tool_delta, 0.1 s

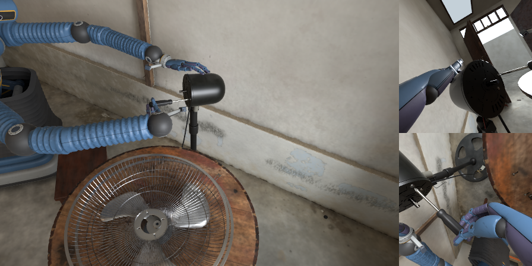R -154 771 882, -30 -4 95, -2 100 4, 21, tips 14 26 144, 24 62 143, 7 62 143, -10 47 136. L -15 799 1051, 51 65 -56, -72 68 14, 15, tips 62 -120 84, 29 -147 125, -12 -153 129, -19 -142 126. Camera 1616, 3 73 68, 100 -5 0

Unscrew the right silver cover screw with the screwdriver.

R503501499500500500485t504527497i497480492m499489494r500501500 L500513510493500498486t500499500i501518510m493514507r504511506
